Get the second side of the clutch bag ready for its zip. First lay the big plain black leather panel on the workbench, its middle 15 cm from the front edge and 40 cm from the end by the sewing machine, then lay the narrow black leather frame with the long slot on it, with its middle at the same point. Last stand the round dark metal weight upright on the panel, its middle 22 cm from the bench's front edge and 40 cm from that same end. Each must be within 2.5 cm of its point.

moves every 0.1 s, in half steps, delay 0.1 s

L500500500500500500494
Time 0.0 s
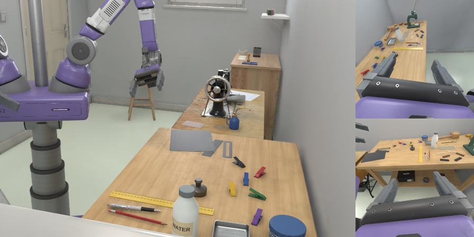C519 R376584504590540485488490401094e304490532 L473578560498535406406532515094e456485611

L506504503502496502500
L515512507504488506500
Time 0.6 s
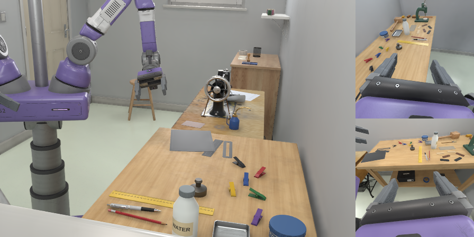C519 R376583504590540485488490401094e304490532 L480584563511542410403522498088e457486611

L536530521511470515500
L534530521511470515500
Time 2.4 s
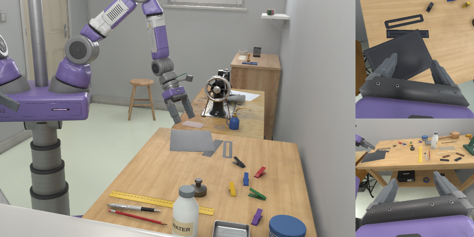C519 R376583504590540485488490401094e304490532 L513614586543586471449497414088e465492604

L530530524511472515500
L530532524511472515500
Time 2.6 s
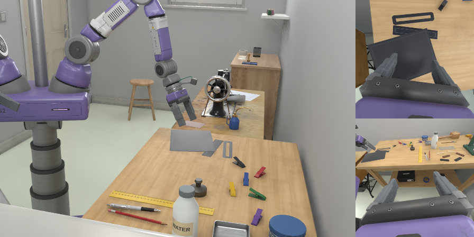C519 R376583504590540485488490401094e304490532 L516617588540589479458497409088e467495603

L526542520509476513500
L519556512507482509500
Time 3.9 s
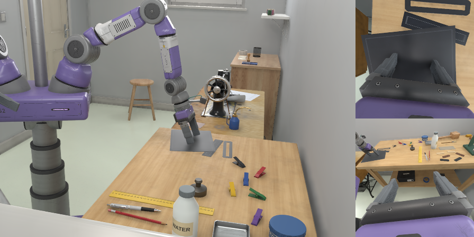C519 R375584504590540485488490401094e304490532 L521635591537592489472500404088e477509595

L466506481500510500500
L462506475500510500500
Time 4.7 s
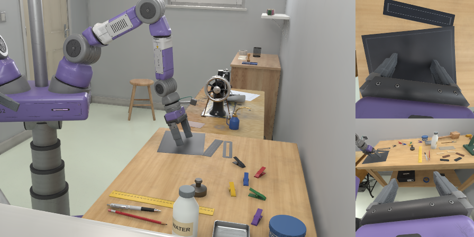C519 R375584504590540485488490401094e304490532 L512635584537592485462500407088e475508587

hold
L484506477500504500500
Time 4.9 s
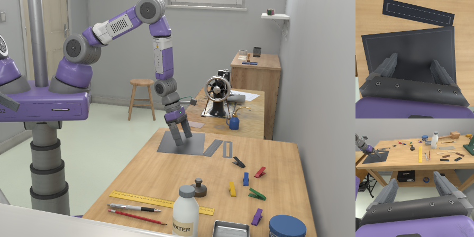C519 R376583504590540485488490401094e304490532 L512635584537592485462500408088e475508587

L470506454500508500500e490504453
L462506433500510498500e480506423
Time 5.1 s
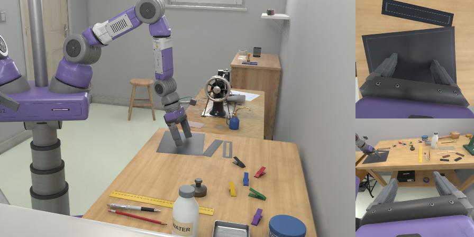C519 R376583504590540485488490401094e304490532 L510635581537592484460500408088e474508582

L461506421500510498500e468510404
L465506413500510498500e457512397
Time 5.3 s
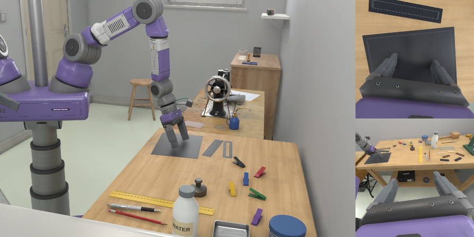C519 R376583504590540485488490401094e304490532 L506635574537591482457500410088e470508572

L470506410498508498500e449514398
L476506410498506498500e442516402
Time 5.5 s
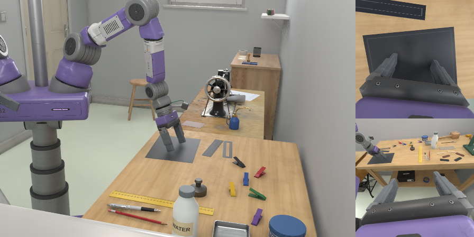C519 R376583504590540485488490401094e304490532 L502635564537591481454500411088e465509562

L482506405e436518411
L486506405500504498500e435520421
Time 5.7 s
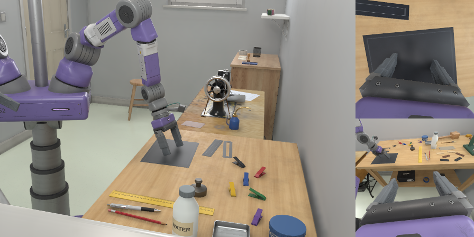C519 R375583504590540485488490401094e304490532 L500635555538590480452500412088e458510552

L490506406e436522429
L497506412498502498500e443522443
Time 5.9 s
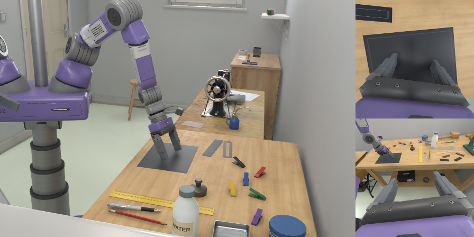C519 R375583504590540485488490401094e304490532 L499635545538590479451500413088e451512545

L499506420e454522456
L500506432e465520467
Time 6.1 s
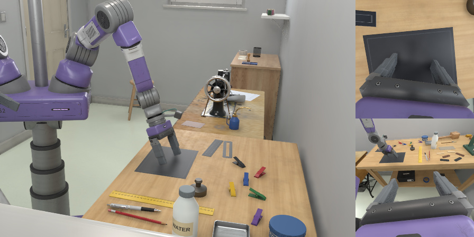C519 R375583504590540485488490401094e304490532 L499635538539590478451500413088e448513542

L505506439e474518474
L506506449500500498500e485512485
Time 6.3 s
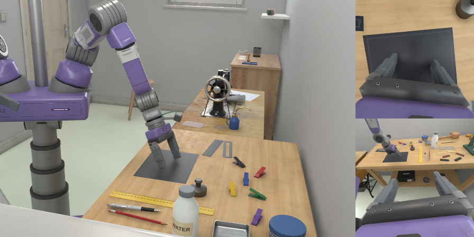C519 R375583504590540485488490401094e304490532 L499635529539590478451500413088e443515538

L504506457e493508493
L500506474e498508494
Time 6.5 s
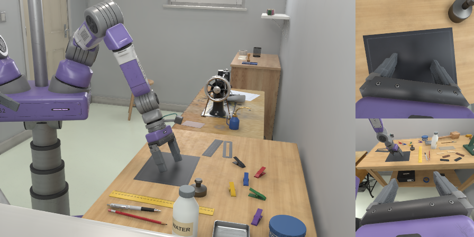C519 R375583504590540485488490401094e304490532 L500634524540589478451500413088e442516537

Le500506496
hold
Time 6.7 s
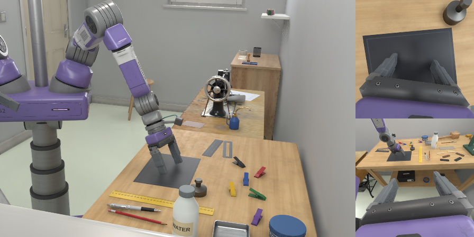C519 R376583504590540485488490401094e304490532 L500634521540589478451500413088e442516537

hold
L506486505
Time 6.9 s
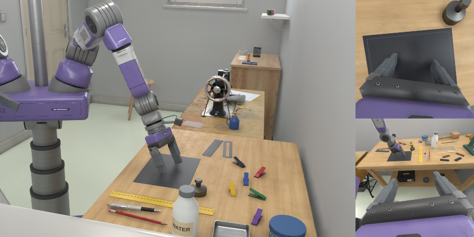C519 R375583504590540485488490401094e304490532 L500634521540589478451500413088e442516537

L515464513500504500490
L530454528500512500460
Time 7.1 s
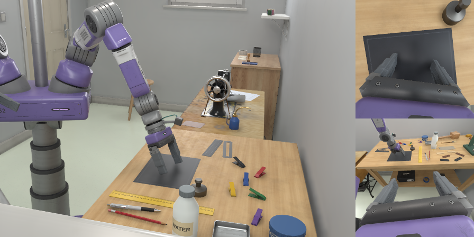C519 R376584504590540485488490401094e304490532 L500633522540589478451500413088e443515538

L544460541500522502460
L554478546500530502460
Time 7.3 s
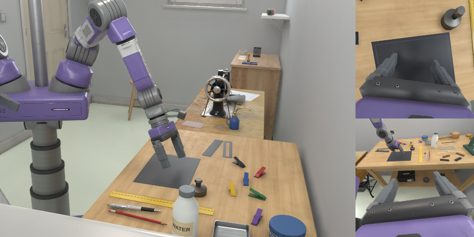C519 R376584504590540485488490401094e304490532 L503628524539589476447500415088e446510543

L556494546500536500500
L554500546500536500472
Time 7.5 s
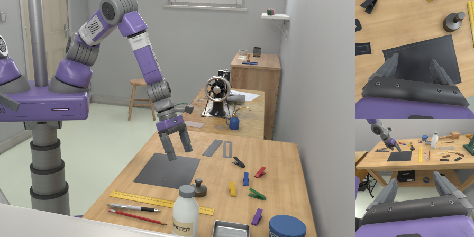C519 R375583504590540485488490401094e304490532 L509625529535589472438500422075e454507552

L552498546502536500500e553510560
L554498546502536500500e542518543
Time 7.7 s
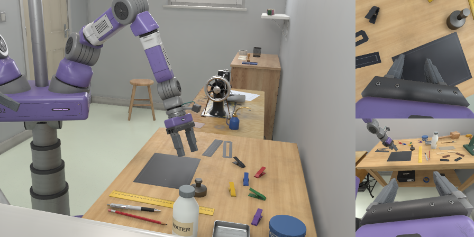C519 R376583504590540485488490401094e304490532 L517625536530589467425501433048e464508562

L552500548500536502500e537526529
L552502548500536502500
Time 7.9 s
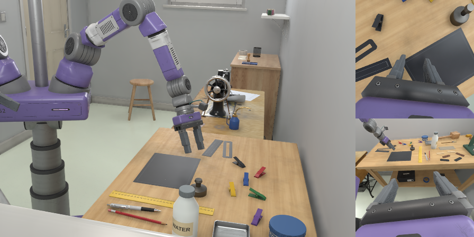C519 R376583504590540485488490401094e304490532 L523625541525590463417501444047e468510566

L550502548502536500500
L552500548502536500500
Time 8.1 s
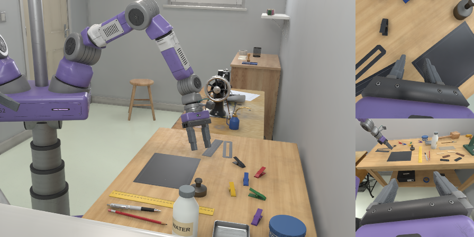C519 R376583504590540485488490401094e304490532 L529625546520590461410500456047e472514568

L552498548500536500500
L552500550500536500500
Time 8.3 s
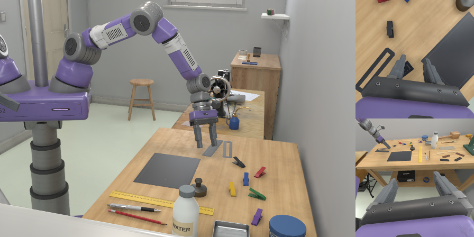C519 R376583504590540485488490401094e304490532 L534625551514590459405501469047e476519571

L552500550500534500500
L552500548502534500500
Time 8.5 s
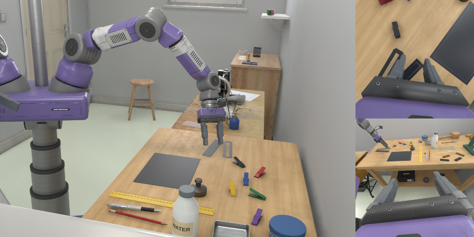C519 R376583504590540485488490401094e304490532 L540625557508590458402500483047e480525575

L552502546502536500500
L548508544500532500500
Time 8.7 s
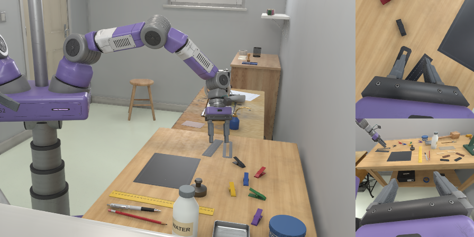C519 R376583504590540485488490401094e304490532 L546625562502591458400500496047e483533580

L543516539500528500500
L528526524500518500500
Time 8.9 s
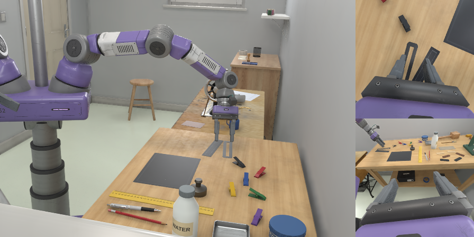C519 R376583504590540485488490401094e304490532 L551626567496591458400500508047e486544586

L511536509
L504526498
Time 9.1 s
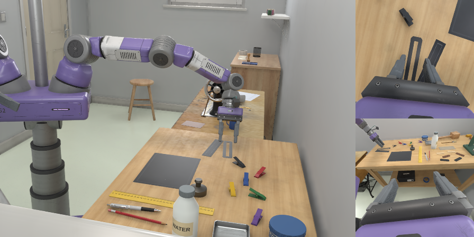C519 R376583504590540485488490401094e304490532 L553630570494591459401499514047e487550589

L502510498
hold
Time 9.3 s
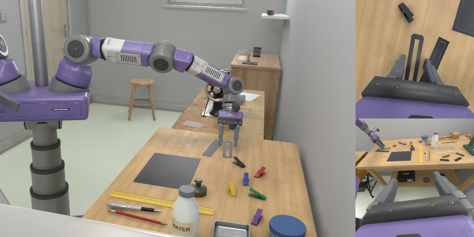C519 R376583504590540485488490401094e304490532 L553632569494591458401499513047e487552590

hold
hold
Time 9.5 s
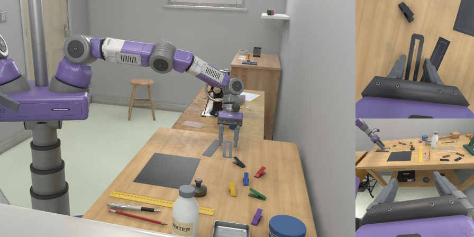C519 R376583504590540485488490401094e304490532 L553632570494591458401500513047e487552590

hold
L500508498
L500516498500502500500
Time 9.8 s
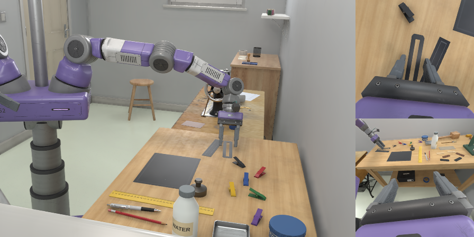C519 R376583504590540485488490401094e304490532 L553632570494591458401500513047e487552590

L502516500
L502512500
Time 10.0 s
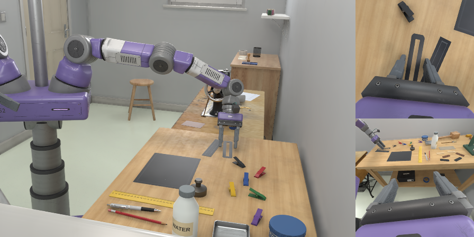C519 R376583504590540485488490401094e304490532 L553634569494591458401500514047e487553590

L500508498
hold
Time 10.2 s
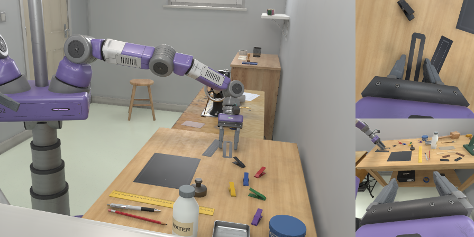C519 R375583504590540485488490401094e304490532 L553635569494591458401500514047e487555591

hold
hold
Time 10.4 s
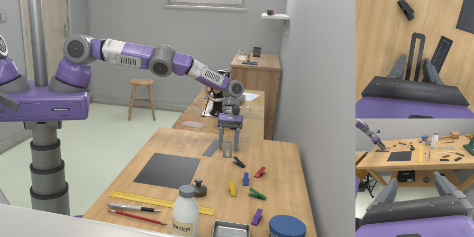C519 R375583504590540485488490401094e304490532 L553635569494591458401500514047e487555591

hold
L500506498500500500496
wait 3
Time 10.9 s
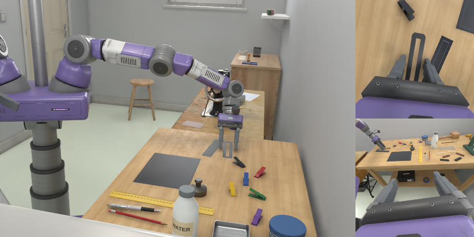C519 R375583504590540485488490401094e304490532 L553635569494591458401500514044e487555591

L500506498500500500496
hold
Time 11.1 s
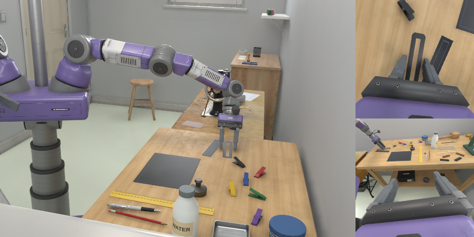C519 R375583504590540485488490401094e304490532 L553635569494591458401500514039e487555591

L500506498500500500496
hold
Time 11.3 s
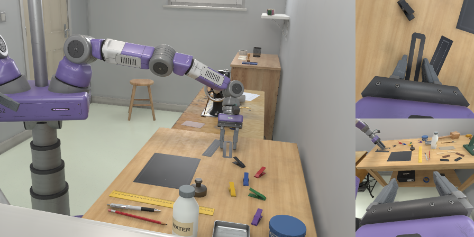C519 R375583504590540485488490401094e304490532 L553635569494591459401500514036e487555591

L500506498498500500496
hold
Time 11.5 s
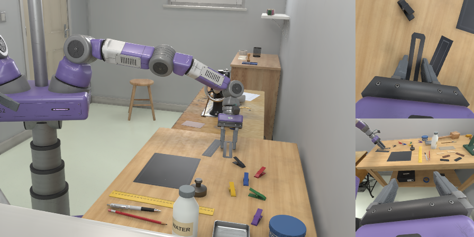C519 R375583504590540485488490401094e304490532 L553635569494591459401500514032e487555591

L500506498500500500496
hold
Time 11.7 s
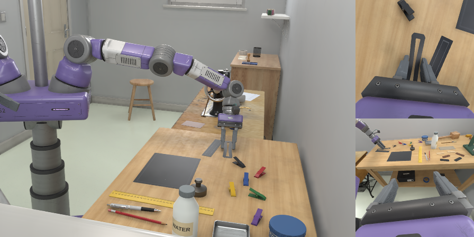C519 R375583504590540485488490401094e304490532 L553635569494591458401500514028e487555591

L500506498500500500496
hold
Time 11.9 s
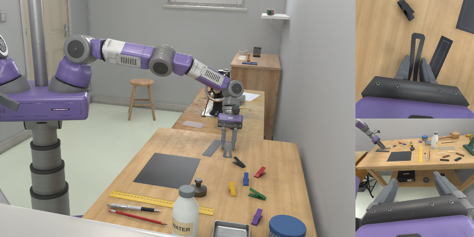C519 R375583504590540485488490401094e304490532 L553635569494591458401500514025e487555591

L500506498500500500496
hold
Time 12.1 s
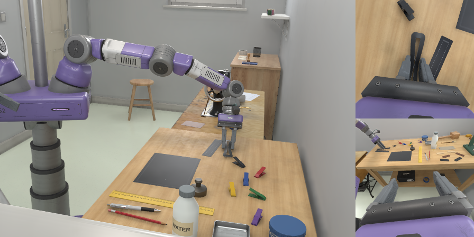C519 R375583504590540485488490401094e304490532 L553635569494591458401500514024e487555591

L500506498500500500496
hold
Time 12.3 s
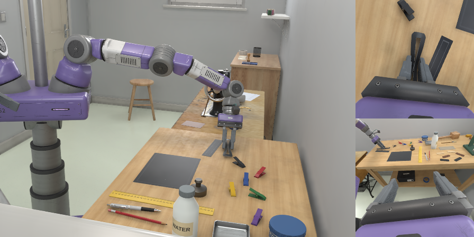C519 R375583504590540485488490401094e304490532 L553635569494591458401500514021e487555591

L500506498500500500496
hold
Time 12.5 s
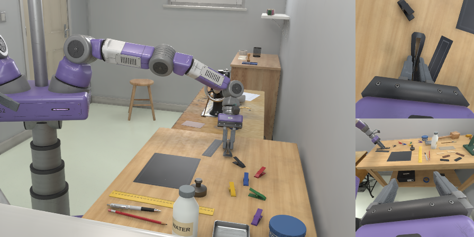C519 R375583504590540485488490401094e304490532 L553635569494591458401500514013e487555591

L500506498500500500496
hold
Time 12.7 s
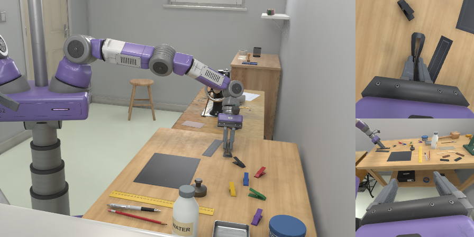C519 R375583504590540485488490401094e304490532 L553635569494591458401500514009e487555590

L500506498500500500497
hold
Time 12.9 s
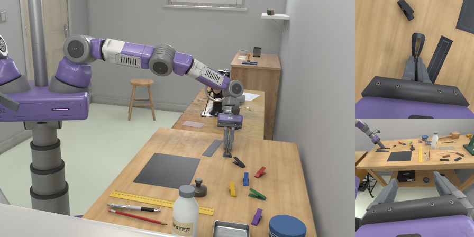C519 R375583504590540485488490401094e304490532 L553635569494591459401500514004e487555590

L500506498498500500497
hold
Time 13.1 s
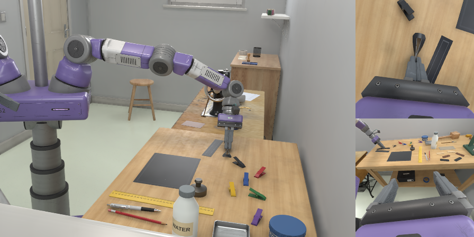C519 R375583504590540485488490401094e304490532 L553635569494591459401500514003e487555590

L500494498
L500472498500500500506
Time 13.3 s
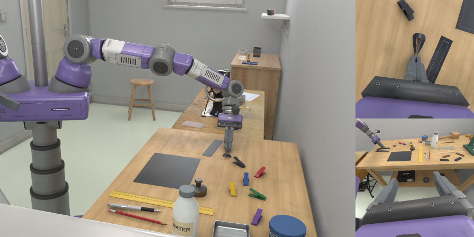C519 R375583504590540485488490401094e304490532 L553635569494590458401500514003e487555591

L502452500
L500448502
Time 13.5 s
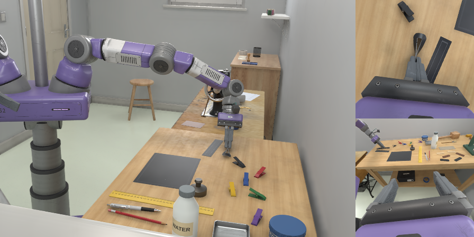C519 R376584504590540485488490401094e304490532 L553631569494590458401500514003e487549589

L500462500
L500482498
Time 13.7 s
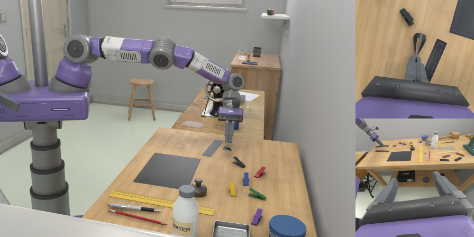C519 R376583504590540485488490401094e304490532 L553627570495591458401500514003e487547589

L500498500
hold
